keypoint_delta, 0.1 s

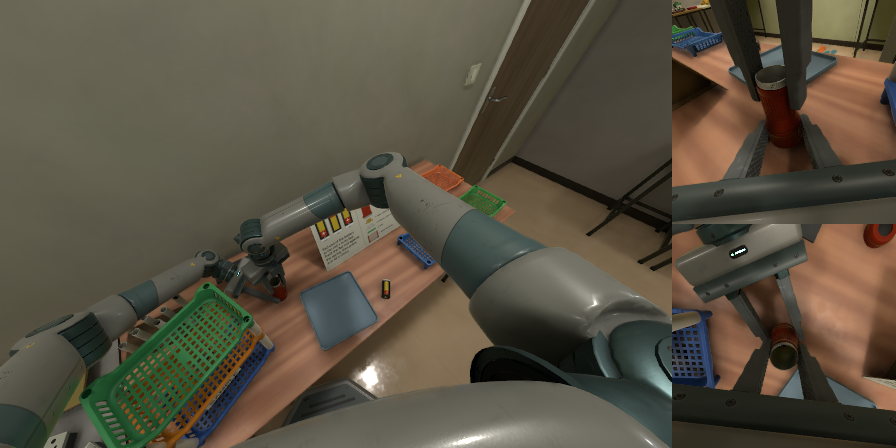R -197 694 340, 0 100 0, 65 0 76, 39. L -199 756 340, 87 47 -17, -19 0 -98, 48. Base. Camera 775, 0 75 66, 100 0 0

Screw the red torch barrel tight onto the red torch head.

R500501501518500540481500459 L499500496507500519498500500 B500500500
